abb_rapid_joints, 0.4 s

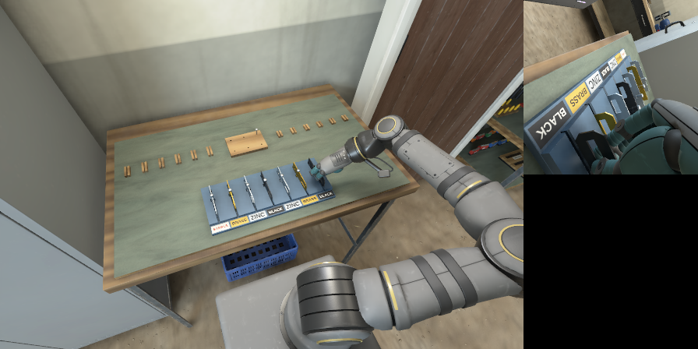R joints 108 70 85 109 -25 68 -113, 376 -162 50, 35 9 -93, -2 100 9, 0, tips 13 34 104, 20 45 105, 6 45 105. Torso joints 508. Base. Camera 10 134 623, 58 -20 -79, -32 -95 0
MoveAbsJ [107.5,69.7,85.0,108.7,-24.8,67.9,-113.2], vmax, fine, tool0;
g_MoveTo 0.0;
Set_thumb [12.8,34.3,104.0];
Set_index [19.6,44.5,105.4];
Set_middle [5.6,44.8,104.9];
Set_torso [507.9];
Set_base [0.0,0.0,0.0];

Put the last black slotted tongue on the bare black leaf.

MoveAbsJ [107.2,70.1,84.2,108.7,-25.4,67.3,-113.4], vmax, fine, tool0;
Set_thumb [12.3,42.5,101.0];
Set_index [18.5,39.7,103.6];
Set_middle [5.1,40.4,102.8];
Set_base [0.0,0.1,0.0];
